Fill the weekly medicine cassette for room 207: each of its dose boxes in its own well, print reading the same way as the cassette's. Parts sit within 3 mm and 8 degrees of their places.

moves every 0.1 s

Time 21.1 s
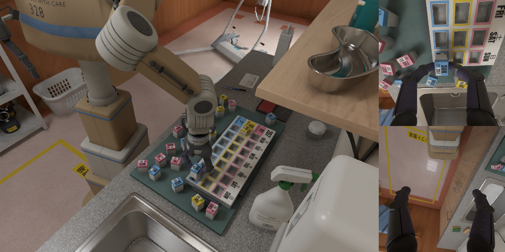C545 R378593398500600500593500464126t500426646i500574647e330516418 L508663361500600500582500442021t500519646i500481646e471552360

hold
hold
L499503501500501500500
L499507501e497512501
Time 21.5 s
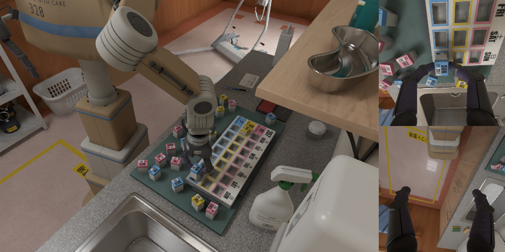C545 R378593397500600500593500464126t500426646i500574647e330516418 L507664361500600500581500442021t500519646i500481646e471553360

L500508501500501500500e495517502
L500507501e496515502
L500510502e496518503
L499512502e496518503
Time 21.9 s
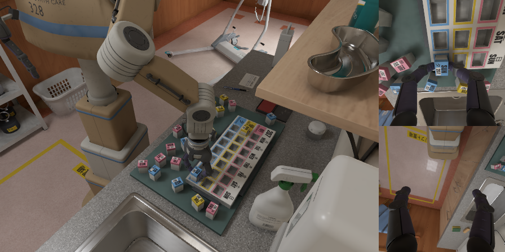C545 R378593397500600500593500464126t500426646i500574647e330515418 L508669361500600500581500441021t500519646i500481646e469560361

L499508501e496514503
Le499505501
hold
hold
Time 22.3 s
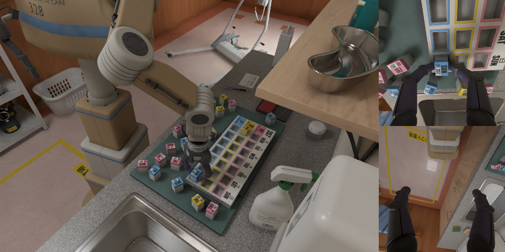C545 R378593398500600500593500464126t500426646i500574647e330516418 L507670361500600500581500441020t500518646i500481646e468563361

L499498502t500494498i500509498e497504501
Lt500498499i500503499e496504501
L499498502t500501500i500499500e496504501
L499496502t500503500i500497500e496504501
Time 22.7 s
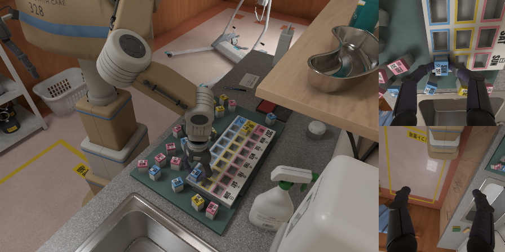C545 R378593397500600500593500464126t500426646i500574647e330516418 L507670361500600500581500441023t500520646i500479646e467564361

L499491501500502500500t500505500i500495500e496499500
L500484499500505500500t500509500i500492500e496494499
L499480493500517500500t500507500i500494500e495490498
L497479488500530500500t500504500i500497500e492492499
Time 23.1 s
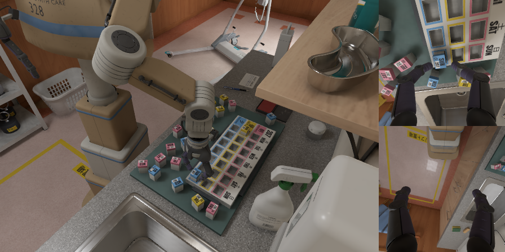C545 R378593398500600500593500464126t500426646i500574647e330516418 L507664359500600500570500429039t500528646i500473646e465562361

L491486485500543500500i500499500
L487493482500553500500
L495498475500558500500
L510498466500557500500
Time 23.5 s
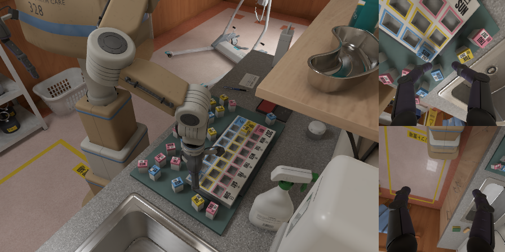C545 R378593398500600500593500464126t500426646i500574647e330515418 L505662349500600501502501400039t500529646i500472646e460563362

L527500458500551500500
L537503455500542501500e562503502
L534504463499530501500e564500505
L521503478498517500500
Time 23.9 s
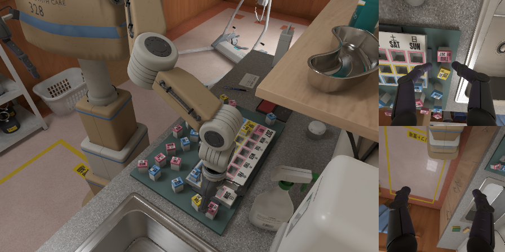C545 R378593397500600500593500464126t500426646i500574647e330515418 L518664333500600502450501413039t500529646i500472646e481566363

L509501491498508499500
hold
L499498501
hold
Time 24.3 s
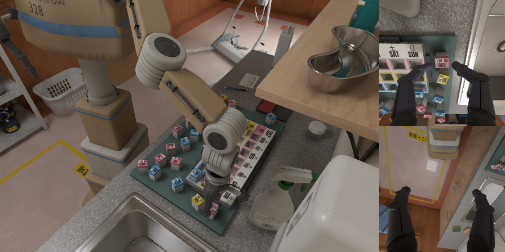C545 R377593398500600500593500464126t500426646i500574647e329515418 L519664331500600501446501416039t500529646i500472646e485567364

hold
hold
hold
hold
